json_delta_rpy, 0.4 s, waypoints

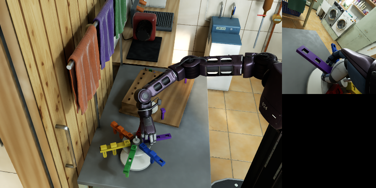R 570 -151 117, -1 0 -100, 2 100 0, 33, tips 12 16 104, 20 62 105, 6 62 105, -8 34 53, -18 33 48. Base. Camera 857 640 1093, -22 -73 -65, -96 27 2

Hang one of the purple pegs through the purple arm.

{"arm": {"position": {"x": -0.1, "y": -0.3, "z": 7.9}, "thumb": {"thumb_x": 0.2, "thumb_y": 0.1, "thumb_z": 0.0}, "index": {"index_x": 0.0, "index_y": -1.0, "index_z": 0.0}, "ring": {"ring_x": 0.0, "ring_y": 0.3, "ring_z": 1.2}, "little": {"little_x": 0.5, "little_y": -0.2, "little_z": 1.5}}, "base": {"forward": 0.1, "left": -0.1, "turn_left": 0.0}}
